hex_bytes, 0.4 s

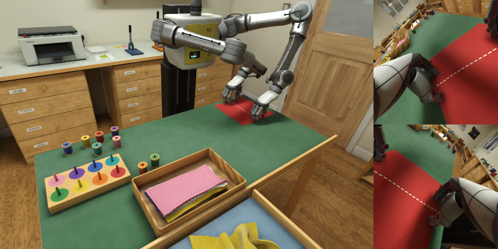R 301 582 1180, 0 100 0, -85 0 -53, 50, tips 13 18 134, 25 84 135, 6 84 135, -11 84 131. L 412 584 1001, 0 100 0, 85 0 53, 50, tips 13 -17 134, 25 -83 135, 6 -84 135, -11 -84 132. Base. Camera 1360, 2 55 84, 100 -4 0

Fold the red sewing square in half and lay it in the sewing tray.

80180281F80080080083E8008008008008008008008008008008008007FD80082380080080084A7FC7F17FE80080080080080380C800800800800800800
